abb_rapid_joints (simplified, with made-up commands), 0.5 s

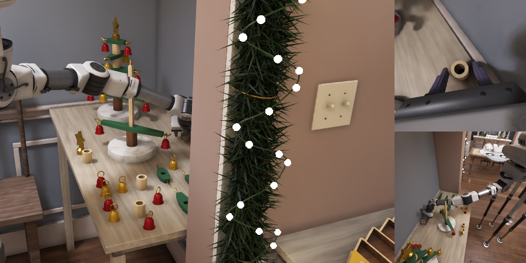R joints -13 81 117 45 126 63 -99, 1000 16 24, 49 48 -72, 71 -70 1, 56. Torso joints 680. Base. Camera -274 -1118 800, 70 59 -41, 66 -75 4
MoveAbsJ [-13.3,81.3,116.6,45.5,125.9,62.9,-99.5], v10, fine, tool0;
g_MoveTo 56.2;
Set_torso [679.7];
Set_base [0.0,0.0,0.0];

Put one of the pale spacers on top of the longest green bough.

g_MoveTo 0.3;
Set_base [0.2,0.0,0.0];
